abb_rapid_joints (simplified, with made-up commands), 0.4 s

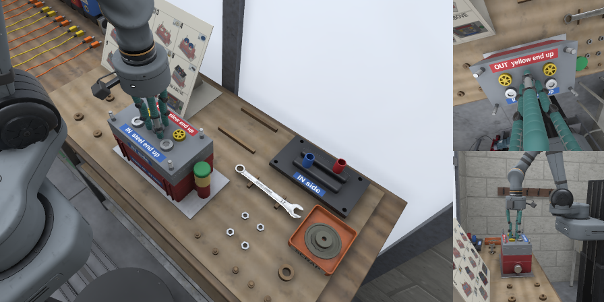R joints -35 46 6 141 -10 38 -49, 406 49 1023, 0 0 -100, 48 -88 0, 29. Torso joints 836. Base. Camera 155 -365 1560, 46 37 -81, 65 -76 2
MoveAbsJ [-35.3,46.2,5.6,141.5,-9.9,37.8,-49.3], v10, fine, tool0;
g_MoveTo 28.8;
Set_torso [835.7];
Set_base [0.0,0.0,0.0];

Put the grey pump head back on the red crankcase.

MoveAbsJ [-36.1,47.5,5.9,141.1,-9.9,38.0,-49.9], v20, fine, tool0;
g_MoveTo 43.0;
Set_base [0.0,-0.1,0.0];
